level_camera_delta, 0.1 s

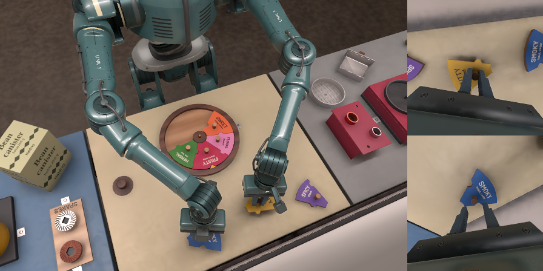R 15 807 113, -1 98 -21, 100 1 -3, 34. L 186 820 211, 1 98 -21, -100 1 -3, 15. Base. Camera 871, 2 88 47, 100 -3 0

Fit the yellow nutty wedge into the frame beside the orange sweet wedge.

R500500500 L493467511500496500486
